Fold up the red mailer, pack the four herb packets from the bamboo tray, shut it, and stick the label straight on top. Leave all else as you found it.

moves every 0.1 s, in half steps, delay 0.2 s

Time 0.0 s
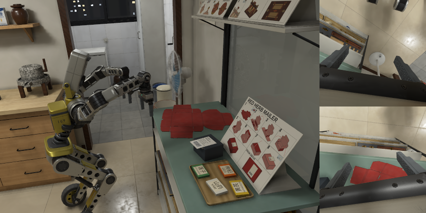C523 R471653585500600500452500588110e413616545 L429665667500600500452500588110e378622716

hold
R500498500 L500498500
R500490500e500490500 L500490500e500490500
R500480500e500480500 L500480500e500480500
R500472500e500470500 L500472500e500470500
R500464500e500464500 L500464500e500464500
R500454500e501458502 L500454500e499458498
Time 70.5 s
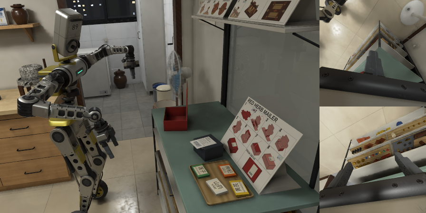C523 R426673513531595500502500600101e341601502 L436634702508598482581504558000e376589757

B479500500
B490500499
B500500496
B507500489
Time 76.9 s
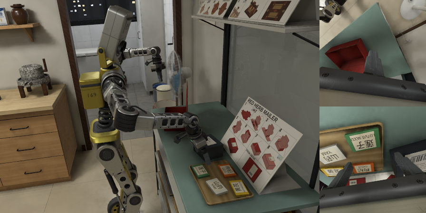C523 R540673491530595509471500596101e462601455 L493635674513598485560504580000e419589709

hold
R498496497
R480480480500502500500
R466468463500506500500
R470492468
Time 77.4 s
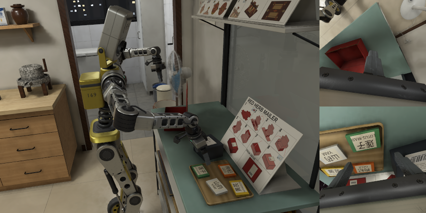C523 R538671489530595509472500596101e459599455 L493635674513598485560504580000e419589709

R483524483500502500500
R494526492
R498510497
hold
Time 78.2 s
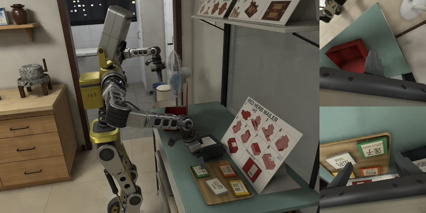C523 R534675485526596507475500597101e458597454 L493634674513598485561504580000e419589709

R508552504
R501538502498500501500
R500528500
R500516500
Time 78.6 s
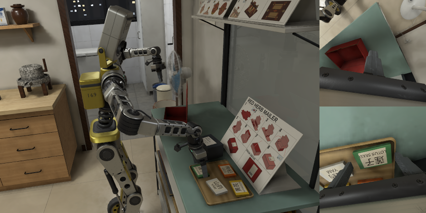C523 R536686485517598504476500597101e465605457 L493634674513598485560504580000e419589709

R499510498500500500480
hold
hold
R499510496497500500491
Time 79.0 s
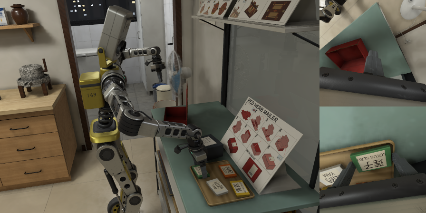C523 R536688486517598506475498597087e465606457 L493635674513598485560504580000e419589709

hold
hold
R495472503496502501504
R487434519497504500500
R475420557499506498500
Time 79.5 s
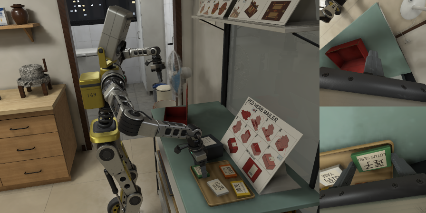C523 R536686486516599505476500597086e465605457 L493635674513598485560504580000e419589709

R459430591500506500500
R452438605500506500500
R450442609502506499500
R453446613502506499500
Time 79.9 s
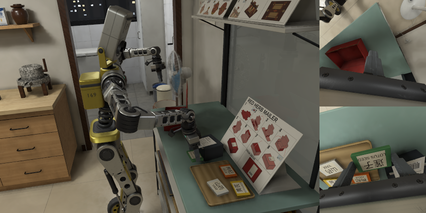C523 R529672500518598503480501598086e463602456 L493635674513598485560504580000e419589709

R455452616501506502500
R459458618501506502500e577538546
R464462622501506502500
R469470625501506502500
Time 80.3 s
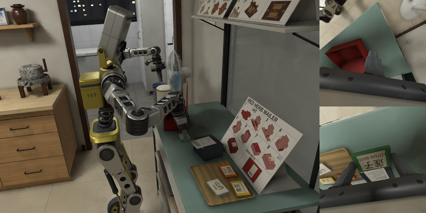C523 R519660525518598503485500599086e471607460 L493634674513598485560504580000e419589709

R473478627501508502500
R480488630501508502500e595520619
R487494633501508502500e587486622
R494500632501508502500e572476625
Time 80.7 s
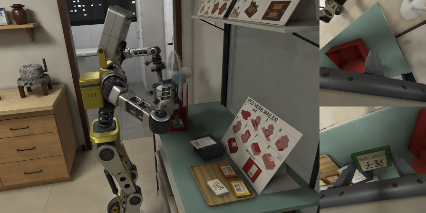C523 R513654556517598502491500600086e498617485 L493634674513598485560504580000e419588709

R501508632501508502500e555478628
R507518630501508502500e536492626
R512524629503508500500e519502626
R517528630502508499500
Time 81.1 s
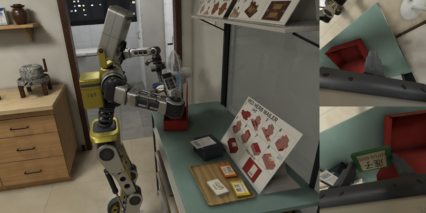C523 R513655581517599500496500600086e509613506 L493634674513598485560504580000e419588709

R519532626502508499500
R517540613502510499500
R515544593502512499500
R510528555
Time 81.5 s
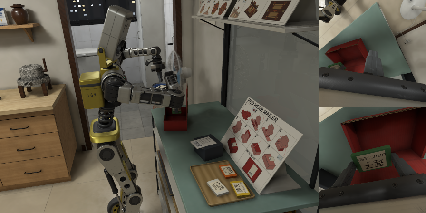C523 R517663611517599498504501600086e510615540 L493635674513598485560504580000e419588709

hold
R503502500
hold
R502508499
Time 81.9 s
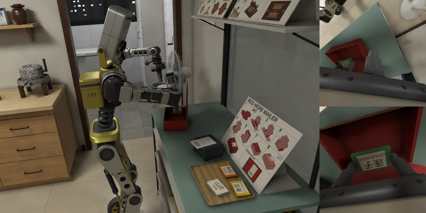C523 R518666618517598498507500600086e508616547 L493635674513598485561504580000e419588709

R500540500
R500574500
R498588501e488536501
R500584500e488532504
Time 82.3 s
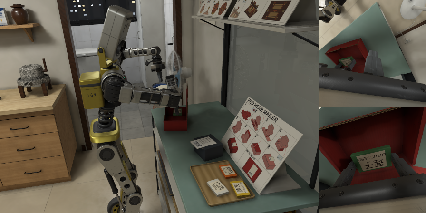C523 R518674618517599498507500600086e507620547 L493635674513598485560504580000e419588709

R500564500
R500538500502500499518
R500518500
hold
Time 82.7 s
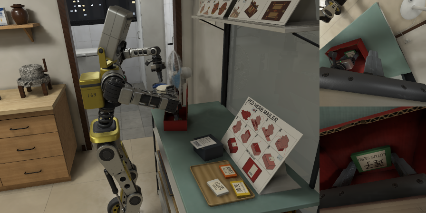C523 R518688618517599499507500600086e505625547 L493634674513598485560504580000e419589709

hold
hold
hold
R500454497
R499412488500498500500
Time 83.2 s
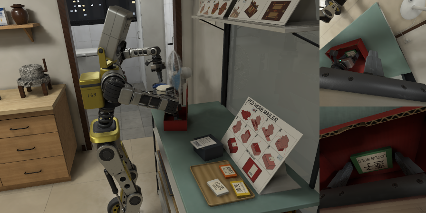C523 R518689618518598499507500600104e504626547 L493635674513598485560504580000e419589709

R494398457e529454455
R490406424499498498500
R489422399500498497500
R490440387
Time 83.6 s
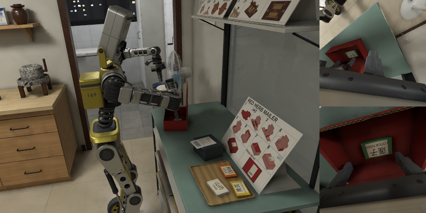C523 R517669609519598499506499600104e509618537 L493635674513598485561504580000e419588709

R500456377499498498500
R514466375498498497500e493474377
R528476374498496497500
R538482374499496498503
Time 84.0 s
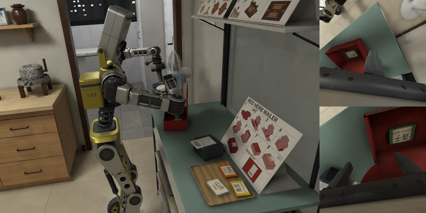C523 R516660587521598500504499600104e511615519 L493635674513598485561504580000e419589709

R546488376499496498500
R552492377498494497500
R557496380498494497500
R558500382498494497500
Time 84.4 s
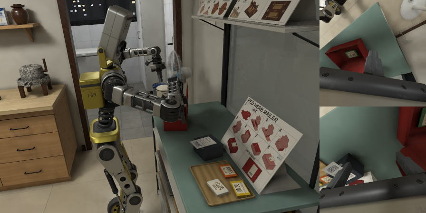C523 R526656557523597501500499600107e500609486 L493635674513598485561504580000e419589709

R559504384498494497500
R559510384498494497500e443478440
R559514384500494497500
R559518384500496497500
